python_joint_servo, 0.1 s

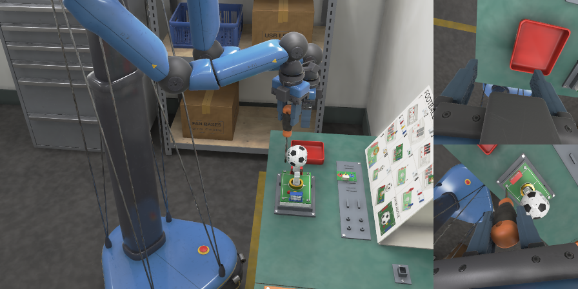R joints -51 33 74 0 -107 139, 417 208 241, -1 0 -100, 100 4 -1, 33. L joints 36 -5 103 0 -98 0, 342 409 114, 0 0 -100, 59 -81 0, 82. Torso joints 832. Base. Camera 1123 -775 1045, -57 56 -60, 72 70 -3
right.servo_j([-0.897, 0.570, 1.287, 0.006, -1.859, 2.429])
right.gripper.move(0.033)
left.servo_j([0.632, -0.088, 1.794, -0.003, -1.704, -0.001])
left.gripper.move(0.082)
torso.move(0.832)
base.move(0.000, 0.000, 0.000)

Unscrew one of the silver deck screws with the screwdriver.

right.servo_j([-0.897, 0.571, 1.286, 0.006, -1.858, 2.468])
right.gripper.move(0.000)
